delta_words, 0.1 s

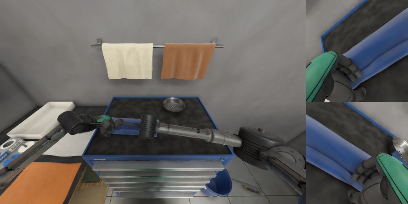R -40 448 315, -9 100 1, 8 0 100, 21, tips 15 29 124, 21 64 125, 4 65 125, -13 64 122, -28 67 109. L -222 447 324, 8 100 0, -10 1 -100, 21, tips 15 -29 124, 21 -64 125, 4 -65 125, -12 -65 122, -28 -67 109. Base. Head 0 36. Camera 581, 0 61 79, 100 0 0

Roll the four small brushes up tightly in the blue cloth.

R up 9 near 3 tipaway 0i500500500r500500500l500499500 L left 1 up 9 near 3 tipaway 0 open 1t500501500m500500500r500500500l500500501 B500500500 E499500
